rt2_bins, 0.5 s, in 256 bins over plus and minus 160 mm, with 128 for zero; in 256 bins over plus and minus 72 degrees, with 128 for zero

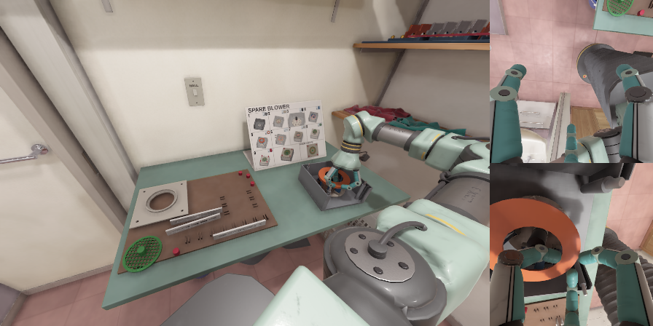R 191 -635 79, -10 16 -98, -56 81 18, 28, tips 0 -25 132, 17 10 132, -18 12 133. L 319 265 347, 0 0 -100, 22 -98 0, 142, tips 0 82 147, 71 -41 147, -71 -41 147. Base. Head -42 36. Camera 88 -60 527, 60 -54 -59, -67 -74 0

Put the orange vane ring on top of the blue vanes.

0 128 129 166 128 128 128 175 128 125 128 134 131 128 123 130 128 128 128 128 128 128 128 0 128 128 128 128 128 128 128 128 128 128 128 128 128 128
